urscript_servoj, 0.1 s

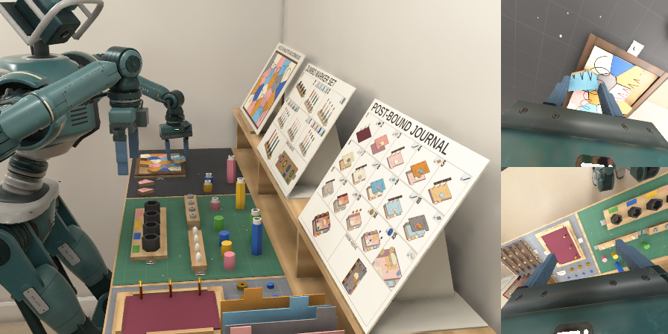R joints 110 81 -83 127 -71 109 -131, 311 -332 290, 1 0 -100, 0 100 0, 110. L joints 90 96 -110 115 -101 70 -50, 320 461 55, 4 2 -100, -95 -31 -4, 52. Torso joints 390. Base. Camera 550 -1457 652, 2 95 -31, 100 -1 2
servoj([1.9283, 1.4156, -1.4469, 2.2176, -1.2362, 1.9069, -2.2795]) # right
rq_move(0) # right
servoj([1.5747, 1.6693, -1.9222, 2.0056, -1.7548, 1.2245, -0.8795]) # left
rq_move(133) # left
set_torso([0.390])
set_base([0.000, 0.000, 0.0000])

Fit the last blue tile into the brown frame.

servoj([1.9325, 1.4128, -1.4439, 2.2142, -1.2315, 1.9123, -2.2782]) # right
servoj([1.6033, 1.7305, -1.9497, 2.0763, -1.7863, 1.2449, -0.6995]) # left
rq_move(147) # left
set_torso([0.388])
